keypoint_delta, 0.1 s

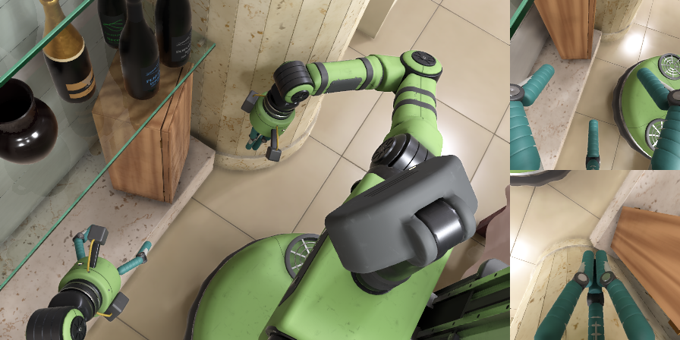R 139 1072 544, -21 97 -10, -81 -24 -54, 4. L -116 961 261, 24 67 71, 91 -42 8, 102. Camera 1386, 12 91 41, 99 -13 0

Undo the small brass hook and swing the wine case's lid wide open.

R491514500471493490476491501 L500500500
